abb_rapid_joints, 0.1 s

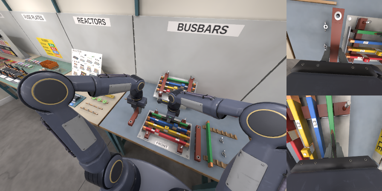R joints -23 42 12 91 -28 62 -40, 449 9 43, 0 0 -100, 100 -1 0, 12. L joints 7 11 18 109 -25 67 22, 390 215 110, 0 0 -100, -1 -100 0, 26. Torso joints 452. Base. Camera 49 33 617, 67 28 -69, 39 -92 0
T_ROB_R: MoveAbsJ [-23.3,42.4,12.0,91.1,-28.3,61.7,-39.7], vmax, fine, tool0;
T_ROB_R: g_MoveTo 11.7;
T_ROB_L: MoveAbsJ [6.8,10.9,17.8,109.2,-25.3,66.6,21.8], vmax, fine, tool0;
T_ROB_L: g_MoveTo 25.8;
Set_torso [452.4];
Set_base [0.0,0.0,0.0];

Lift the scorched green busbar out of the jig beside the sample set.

T_ROB_R: MoveAbsJ [-23.6,41.3,12.4,90.4,-27.8,63.6,-40.0], vmax, fine, tool0;
T_ROB_R: g_MoveTo 0.0;
T_ROB_L: MoveAbsJ [6.8,10.8,17.8,109.3,-25.2,66.6,21.8], vmax, fine, tool0;
T_ROB_L: g_MoveTo 0.3;
Set_base [0.0,0.1,0.0];
